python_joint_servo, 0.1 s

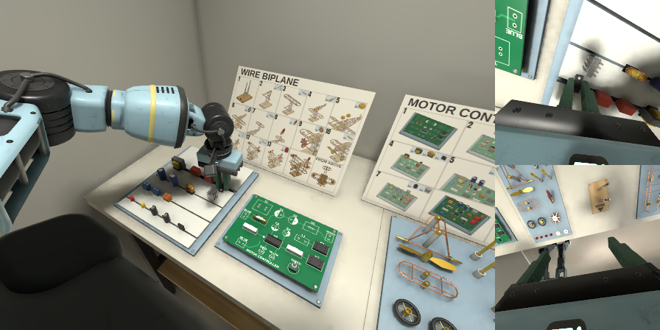R joints 11 128 28 104 128 -90 28, 413 -384 324, 0 0 -100, 0 -100 0, 110. L joints 121 53 -114 94 -87 71 50, 522 341 17, 0 0 -100, -18 98 0, 15. Torso joints 431. Base. Head 31 41. Camera 172 44 491, 64 39 -66, 52 -85 0
right.servo_j([0.193, 2.231, 0.481, 1.814, 2.237, -1.578, 0.484])
right.gripper.move(0.110)
left.servo_j([2.109, 0.931, -1.989, 1.641, -1.519, 1.242, 0.870])
left.gripper.move(0.015)
torso.move(0.431)
base.move(0.000, 0.000, 0.000)
head.move(0.548, 0.720)

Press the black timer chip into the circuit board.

left.servo_j([2.132, 0.941, -1.977, 1.657, -1.509, 1.272, 0.864])
left.gripper.move(0.007)
